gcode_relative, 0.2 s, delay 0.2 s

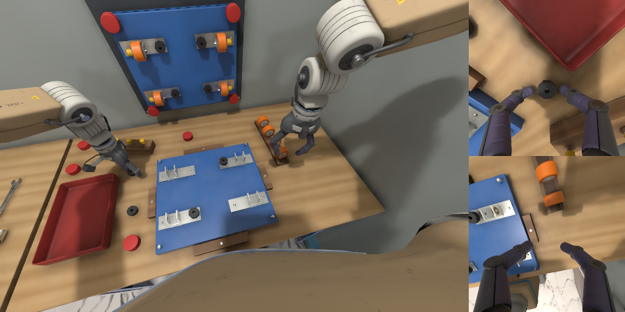R 349 -251 148, 0 0 -100, -28 -96 0, 45, tips 0 -31 146, 0 30 146. L 489 268 19, 0 0 -100, 68 74 0, 42, tips 0 30 146, 0 -29 146. Base. Camera 92 -18 554, 56 -14 -81, -25 -97 0

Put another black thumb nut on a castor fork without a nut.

T1 G91 G1 X0.0 Y0.0 Z0.0 A0.0 B0.0 C0.0 S45.6
T2 G91 G1 X0.0 Y0.0 Z0.0 A0.0 B0.0 C0.0 S31.8
T2 M100 (thumb) 0.0 -2.5 0.0
T2 M100 (index) 0.0 2.5 0.0
